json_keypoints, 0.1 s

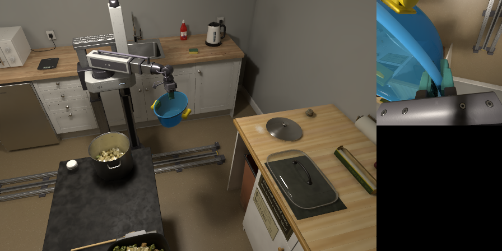R 391 417 1109, 28 2 -96, -96 -9 -28, 9. Base. Camera 1772 98 2107, -71 23 -67, 30 95 0
{"arm": {"points": [356.9, 414.2, 1223.6, 404.7, 418.0, 1112.6, 376.8, 415.5, 1104.4]}, "base": [0.0, 0.0, 0.000]}

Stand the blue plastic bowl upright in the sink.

{"arm": {"points": [355.6, 414.4, 1223.5, 400.2, 417.6, 1111.7, 380.8, 415.8, 1105.7]}, "base": [0.0, -0.8, 0.060]}
